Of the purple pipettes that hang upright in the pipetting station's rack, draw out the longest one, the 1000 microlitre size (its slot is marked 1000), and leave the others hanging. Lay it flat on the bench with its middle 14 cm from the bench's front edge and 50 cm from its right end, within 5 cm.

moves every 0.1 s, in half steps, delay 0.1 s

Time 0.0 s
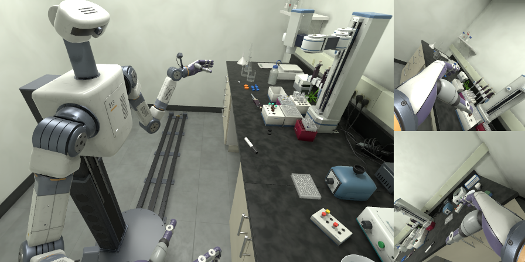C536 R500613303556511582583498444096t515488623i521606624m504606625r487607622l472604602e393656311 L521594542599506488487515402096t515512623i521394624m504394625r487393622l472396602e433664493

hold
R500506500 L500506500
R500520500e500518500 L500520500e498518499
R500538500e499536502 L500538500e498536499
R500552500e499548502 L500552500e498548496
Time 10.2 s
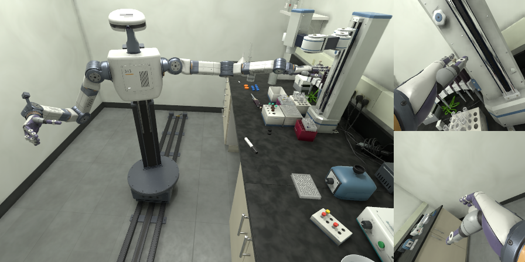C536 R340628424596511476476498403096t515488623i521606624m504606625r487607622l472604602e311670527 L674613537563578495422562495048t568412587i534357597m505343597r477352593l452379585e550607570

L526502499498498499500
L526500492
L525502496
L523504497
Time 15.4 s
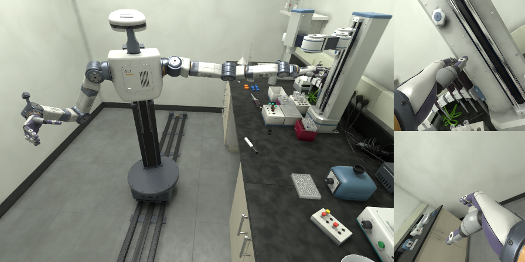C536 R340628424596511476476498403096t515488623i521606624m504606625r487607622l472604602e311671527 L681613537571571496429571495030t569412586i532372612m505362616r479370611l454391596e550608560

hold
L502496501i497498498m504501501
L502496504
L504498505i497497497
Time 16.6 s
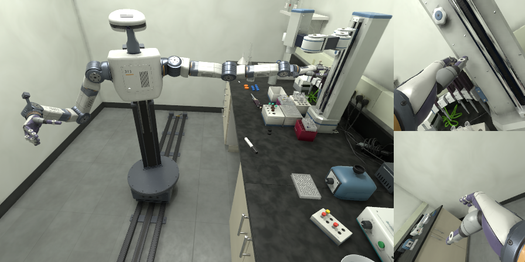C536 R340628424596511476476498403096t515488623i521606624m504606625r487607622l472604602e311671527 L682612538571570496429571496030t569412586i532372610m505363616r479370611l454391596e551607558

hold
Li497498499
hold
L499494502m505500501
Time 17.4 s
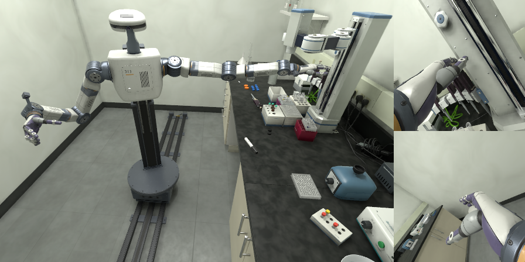C536 R340628424596511476476498403096t515488623i521606624m504606625r487607622l472604602e311671527 L681609538571570496430571495031t569412586i531370610m507363618r479370612l454391596e551606559

L498468503498500492500i498500499m502499499
L499470506496500491500i502502501m497499499
L499476506494500490500m496500499
L497482510495500488500i502501501
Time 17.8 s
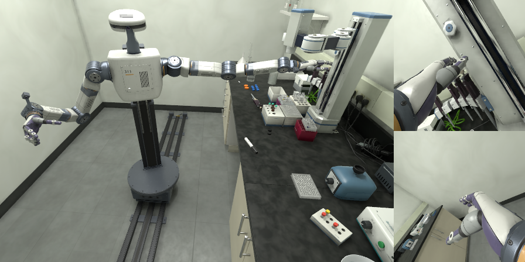C536 R340628424596511476476498403096t515488623i521606624m504606625r487607622l472604602e311671527 L681603539575566494434575494031t569412586i531371610m507363617r479370612l454391596e551606561

L494484510495500485500m498500500
L492484514495500485500
L490484513494500487500e492510537
L490484513495502488500e491514532
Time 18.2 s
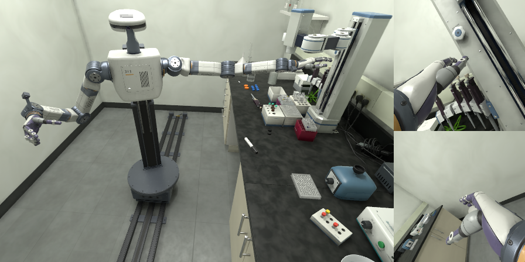C536 R340628424596511476476498403096t515488623i521606624m504606625r487607622l472604602e311671527 L680599541581558492441581491030t569412586i531372610m505362617r479370612l454391596e550608569

L487488511496502486500e492524530
L481490517496502486500
L476490521496502486500
L470488527495502488500
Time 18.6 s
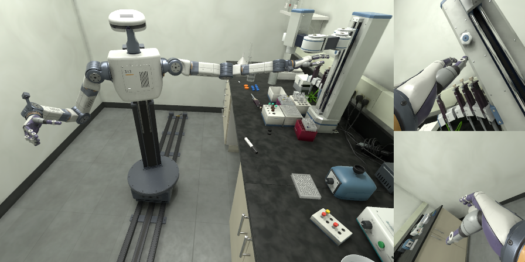C536 R340628424596511476476498403096t515488623i521606624m504606625r487607622l472604602e311671527 L677596544586550489449585490030t569412586i531372611m505363617r479370612l454391596e548614574

L448492521497504489500
R501500498 L421496516498506492500
R512502491500498500500 L398498512498510492500
R526504483500494500500r500498500l500499501 L385498509497512494500
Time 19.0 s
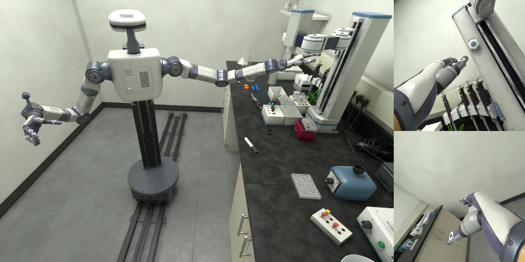C536 R341628424596511476476498403096t515488623i521606624m504606625r487607622l472604602e311671527 L663595546588544484454588490030t569412586i531372611m505363617r479370612l454391596e541631582

R548506470501490498500t500505501i500498501m500499500 L382500502498514496500
R567508458501486498500t500503501m500497500r500498500l500498501 L380504494498516496500
R586510449501482498500t500508502i500495501m500496500r500499500 L382508483499520497500e437546560
R596512443501482498500t500501500i500498501r500498500l500499501 L385510474498526499500
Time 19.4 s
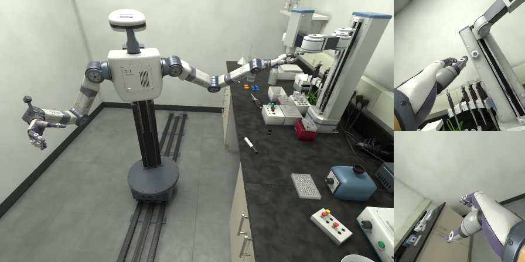C536 R353629417598510485485499401096t515492624i521603625m504604625r488604622l472602603e312671518 L640595546588541475456590494030t569412586i531372611m505363617r479370612l454391596e529644593

R606510447501482498500m500498500 L390512463499532502500
R609506453502482497500t500499500i500499500m500499500r500497500 L392514455499536502500
R611504459501482498500m500498500l500499501 L394516451500536500500
R613502462501482498500t500502500i500498500m500497500r500497500l500499501 L396516448499536502500e449494558
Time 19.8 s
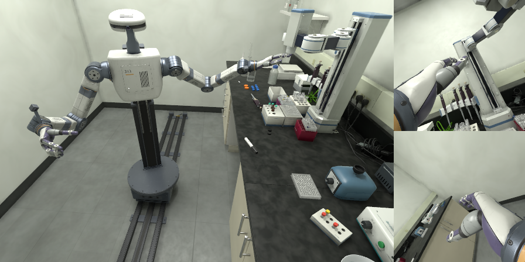C536 R374631407600508498498500400093t515493625i521600626m504602625r488601622l472601604e317671503 L618597538581541457456590503030t569412586i531372611m505363617r479370612l454391596e518647604

R614500468499482497500t500505501m500499500 L401516444499536502500
R618498474500482496500t500502500i500499500m500497500r500498500l500498501 L404516434501538503500
R618498482501484498500t500504500i500497500m500498500 L411518426499540502500
R619494484501484498500t500501499m500497500r500498500l500499500 L416518418499540502500
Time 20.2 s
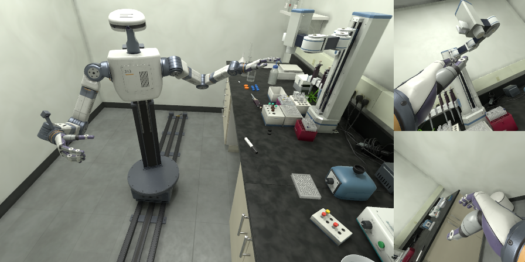C536 R396631402599506510510500401086t515497625i521598626m504598625r488599622l472598606e326670491 L599600526569541440458590513030t569412586i531372611m505363617r479370612l454391596e511645613

R620492490501484498500t500504500i500497500e568498447 L420518415499540502500
R617490495501484498500t500500499m500498500r500498500e572498452 L423516415501538503500
R617490502501484498500l499502499 L423516415502538501500
R617488507501484498500i500501500r500498500l499502499 L423516415500538500500
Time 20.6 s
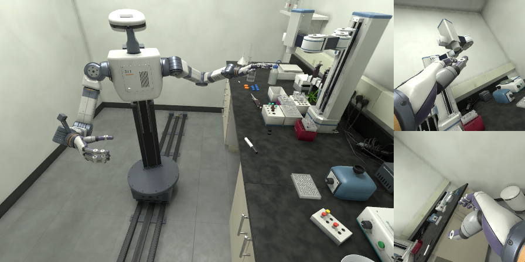C536 R419629401598505521521500402082t515499624i521595626m504596625r488597622l473594607e340670481 L583603509551542425462589524030t569412586i531372611m505363617r479370612l454391596e511641616

R617486511501486498500t499500500i500499500m500498500r500498500 L425514418500538500500
R616484515501486498500t500502501i500498500m500497500r500497500l500501500 L427514419499536502500
R615482522501486498500t500506501i500498500m500499500 L428512422499536502500
R615480526501484498500t500502500i500498500m500498500r500498500e545476466 L428512422500536500500
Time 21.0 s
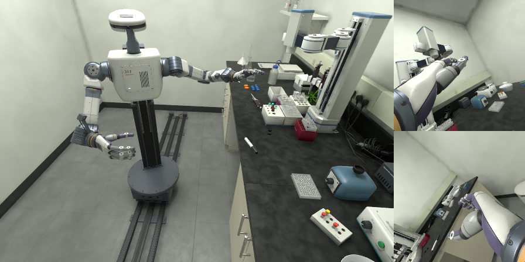C536 R442626405595503532532500405078t515501625i521594626m504594625r488594622l473594607e353667475 L567606493531541415469589532030t569412586i531372611m505363617r479370612l454391596e517636614

R612480531500486500500t500504500i500499500m500499500e523466458 L429512423500536500500
R607480535500486500500t500500499i500498500m500497500r500498500l500499501e518462455 L429512423500536500500
R607478540501486498500t500504500m500498500e518458455 L429510423500536500500
R608476541502486497500t499500500i500498500m500498500r500498500l500498501e521450449 L429510423500536500500
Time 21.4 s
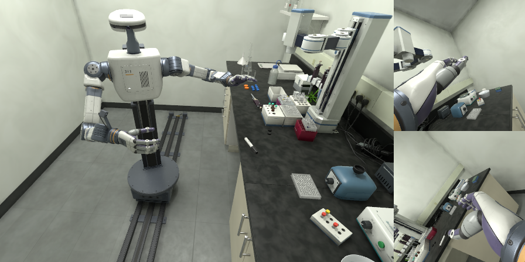C536 R464622412591503541541500409073t515504624i521592626m504592625r488592622l473593608e358660466 L552608478510542410478589539030t569412586i531372611m505363617r479370612l454391596e526630609

R603476545501488498500i500498500e522446450 L432510430500534500500
R600476550501488498500t500499500i500498500m500498500r500498500l499500500e539456465 L436510436500532500500
R599474556501486498500t500505500i500499500m500499500 L438508447500528500500
R595474559501486498500t500501500i500498500m500498500r500498500l500499500 L441506454500526500500
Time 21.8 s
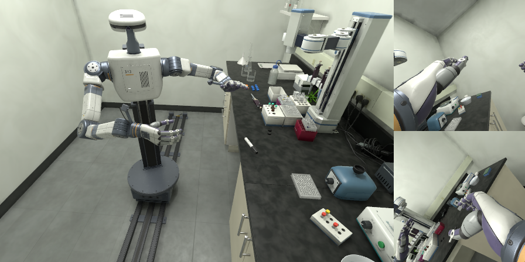C536 R484617421587501549549500413070t515505624i521590626m504590625r488590621l472592608e366652459 L539610465491542410487589543030t569412586i531372611m505363617r479370612l454391596e535624600

R589474557500488500500t500504500 L443508459501526503500
R579476551500490500500t500499500m500498500 L442508461502526501500
R561482538501492498500 L439506462500524500500
R544486528501494498500 L440504460500524500500
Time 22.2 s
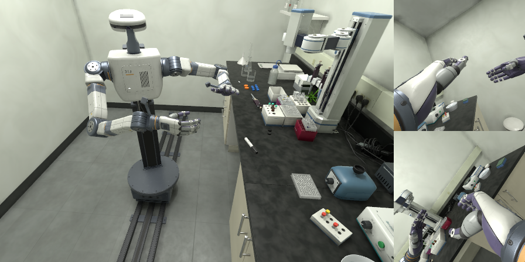C536 R499612432583500556556500417067t515506624i521588626m504588625r488589621l472591608e379648459 L527611458475542413494589545030t569412586i531372611m505363617r479370612l454391596e541619591

R524494514 L449504465500522500500
L459506471500518500500
L474504485
L490500494500504500500
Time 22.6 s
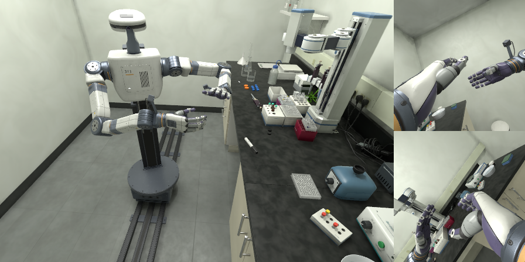C536 R503611433582500557557500418068t515506624i521588626m504588625r488589621l472591608e382647460 L518612452465542416499589545030t569412586i531372611m505363617r479370612l454391596e545615584

hold
hold
L500500500
L505500503500498500500m500499500
